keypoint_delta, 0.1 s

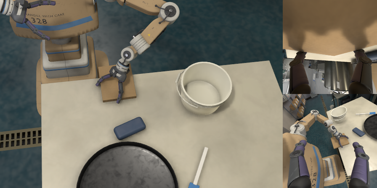R -324 1066 894, 83 55 10, -9 31 -95, 126, tips 0 -74 146, 0 74 147. L -108 1508 813, -44 75 -50, 75 0 -66, 126, tips 0 72 146, 0 -72 146. Camera 1529, 3 88 47, 100 -4 0

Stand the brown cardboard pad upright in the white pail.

R500500500500500500500500500 L498487498501499500501499500t500500500i500500500
